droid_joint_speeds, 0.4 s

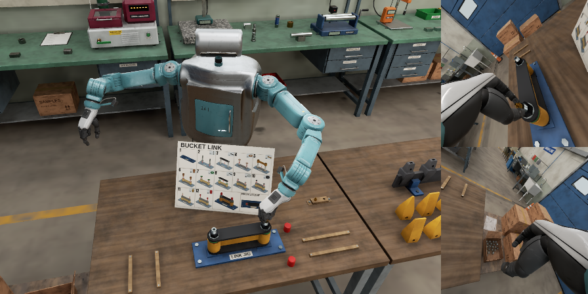R joints 63 70 -36 105 63 -82 33, 521 -423 273, 0 0 -100, 99 -14 0, 26, tips 15 19 124, 15 75 125, 6 44 74. L joints 82 53 -73 63 100 -59 -36, 615 373 159, 0 1 -100, -78 63 1, 5, tips 16 -33 124, 16 -61 126, 6 -45 63. Torso joints 309. Base. Camera 1416 432 1118, -75 -23 -62, -31 95 2

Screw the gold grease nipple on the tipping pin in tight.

[0.00, 0.00, 0.00, 0.00, 0.00, 0.00, 0.00, 0.73, 0.000, 0.000, 0.000, 0.000, 0.000, 0.000, 0.000, 0.000, 0.000, 0.10, 0.15, -0.28, 0.75, -1.45, 0.07, 2.72, 0.93, 0.000, 0.000, 0.000, -0.002, -0.005, -0.002, 0.000, 0.000, 0.005, 0.000, 0.000, 0.000, 0.000]
